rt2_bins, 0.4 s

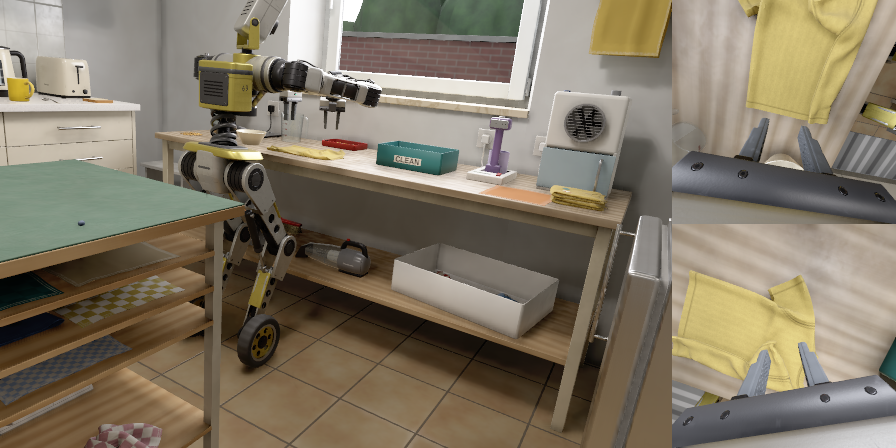R 481 -103 914, 19 11 -97, 54 -84 1, 40. L 467 119 927, 0 0 -100, -100 -1 0, 41. Base. Camera -1413 -1326 1121, 82 50 -28, 54 -84 8

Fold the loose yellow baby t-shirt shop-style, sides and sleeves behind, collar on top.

0 137 120 157 122 136 128 163 145 126 138 128 128 128 159 128 128 128
